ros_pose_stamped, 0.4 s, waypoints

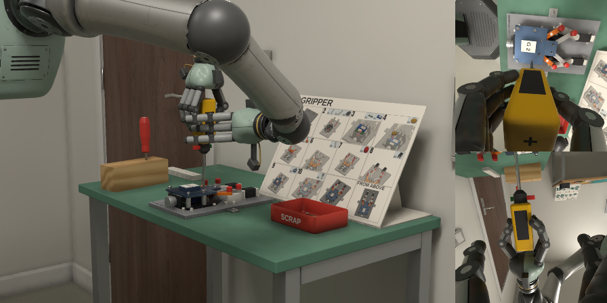R 476 -212 223, 5 99 -10, -100 5 1, 126, tips 0 -75 145, 23 102 129, 0 74 147, -23 102 129. L 500 -119 217, -2 3 -100, 100 -5 -2, 36, tips 0 27 144, 23 -25 146, 0 -26 146, -23 -22 146. Base. Camera -473 -1365 414, 63 76 -17, 77 -64 0
right_pose: {position: {x: 0.4761, y: -0.2119, z: 0.2228}, orientation: {x: -0.511, y: 0.538, z: 0.464, w: 0.483}}
right_gripper: {position: 0.1261}
right_thumb: {thumb_x: 0.0000, thumb_y: -0.0754, thumb_z: 0.1452}
right_index: {index_x: 0.0230, index_y: 0.1024, index_z: 0.1289}
right_middle: {middle_x: 0.0000, middle_y: 0.0738, middle_z: 0.1468}
right_ring: {ring_x: -0.0230, ring_y: 0.1025, ring_z: 0.1292}
left_pose: {position: {x: 0.4996, y: -0.1191, z: 0.2173}, orientation: {x: -0.724, y: -0.689, z: -0.002, w: 0.016}}
left_gripper: {position: 0.0359}
left_thumb: {thumb_x: 0.0000, thumb_y: 0.0273, thumb_z: 0.1442}
left_index: {index_x: 0.0230, index_y: -0.0251, index_z: 0.1459}
left_middle: {middle_x: 0.0000, middle_y: -0.0263, middle_z: 0.1463}
left_ring: {ring_x: -0.0230, ring_y: -0.0220, ring_z: 0.1462}
base: {forward: 0.0000, left: 0.0000, turn_left: 0.000}

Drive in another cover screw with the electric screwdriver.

right_pose: {position: {x: 0.4760, y: -0.2118, z: 0.2227}, orientation: {x: -0.511, y: 0.538, z: 0.464, w: 0.484}}
right_thumb: {thumb_x: 0.0000, thumb_y: -0.0751, thumb_z: 0.1454}
right_index: {index_x: 0.0230, index_y: 0.1022, index_z: 0.1293}
right_middle: {middle_x: 0.0000, middle_y: 0.0729, middle_z: 0.1468}
right_ring: {ring_x: -0.0230, ring_y: 0.1021, ring_z: 0.1293}
left_pose: {position: {x: 0.4988, y: -0.1186, z: 0.2039}, orientation: {x: -0.732, y: -0.681, z: 0.001, w: 0.012}}
left_gripper: {position: 0.0212}
left_thumb: {thumb_x: 0.0000, thumb_y: 0.0026, thumb_z: 0.1351}
left_index: {index_x: 0.0230, index_y: -0.0092, index_z: 0.1412}
left_middle: {middle_x: 0.0000, middle_y: -0.0104, middle_z: 0.1423}
left_ring: {ring_x: -0.0230, ring_y: -0.0082, ring_z: 0.1413}
base: {forward: -0.0001, left: 0.0000, turn_left: 0.000}
